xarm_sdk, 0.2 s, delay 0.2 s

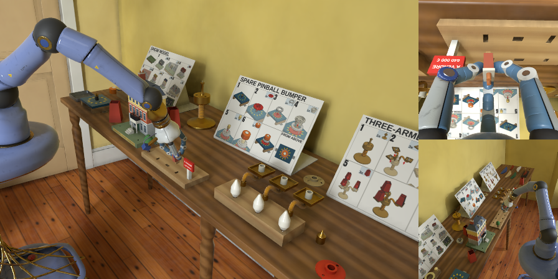R 548 -380 91, 42 1 -91, 42 89 20, 13, tips 0 -15 146, 14 8 147, -11 7 145. Base. Camera -68 -1307 701, 57 69 -44, 79 -62 4
arm.set_servo_cartesian([548.4, -379.8, 91.2, 167.5, 21.3, 150.1])
arm.set_gripper_position(79)
arm.move_thumb(0.0, -14.8, 146.2)
arm.move_index(13.6, 8.0, 146.6)
arm.move_middle(-11.4, 6.7, 145.4)
base.move(0.0, 0.0, 0.0)

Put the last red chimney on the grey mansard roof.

arm.set_servo_cartesian([570.5, -314.3, 151.2, 167.8, 20.4, 149.8])
arm.set_gripper_position(1)
arm.move_thumb(0.0, -11.3, 144.6)
arm.move_index(10.3, 4.5, 144.9)
arm.move_middle(-8.9, 4.8, 144.1)
base.move(0.0, 0.1, 0.0)
